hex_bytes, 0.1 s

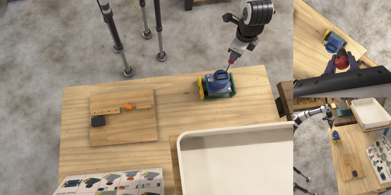R 266 756 431, 1 100 0, 60 0 80, 33. Base. Camera 995, -9 94 33, 100 9 0

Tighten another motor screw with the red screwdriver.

7F68007FB7FC7F4547C8F800800800
